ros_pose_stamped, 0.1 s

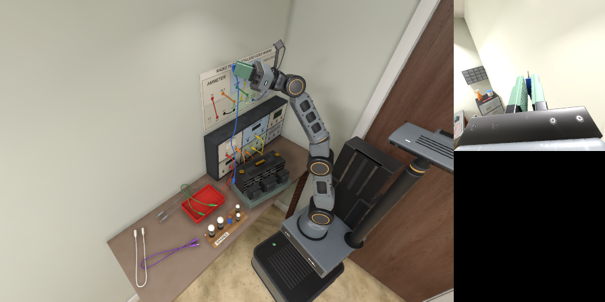R 368 -308 758, 81 -51 30, -53 -85 -3, 11. Base. Camera 767 248 1039, -40 -62 -68, -84 54 1
pose: {position: {x: 0.3682, y: -0.3076, z: 0.7584}, orientation: {x: 0.566, y: -0.173, z: 0.777, w: 0.213}}
gripper: {position: 0.0106}
base: {forward: 0.0000, left: 0.0000, turn_left: 0.000}

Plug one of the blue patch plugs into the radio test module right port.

pose: {position: {x: 0.2980, y: -0.3110, z: 0.7783}, orientation: {x: 0.556, y: -0.202, z: 0.747, w: 0.303}}
gripper: {position: 0.0000}
base: {forward: 0.0002, left: 0.0000, turn_left: 0.000}
